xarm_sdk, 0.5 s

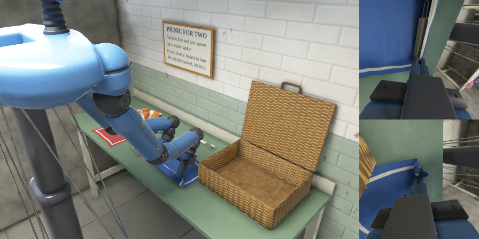R 444 -89 861, -51 0 -86, -86 0 51, 2. L 445 85 863, -49 0 -87, -87 0 49, 5. Base. Camera -274 -946 1772, 57 67 -47, 75 -66 -3
right.set_servo_cartesian([443.8, -88.6, 861.0, 149.3, -0.2, -90.2])
right.set_gripper_position(17)
left.set_servo_cartesian([445.2, 85.3, 863.1, 150.6, 0.1, -89.9])
left.set_gripper_position(46)
base.move(0.0, 0.0, 0.0)

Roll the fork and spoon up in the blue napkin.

right.set_servo_cartesian([447.5, -88.2, 861.2, 147.9, -0.1, -90.2])
right.set_gripper_position(31)
left.set_servo_cartesian([449.0, 85.3, 862.3, 148.3, 0.1, -90.1])
left.set_gripper_position(48)
base.move(-0.1, -0.1, 0.0)
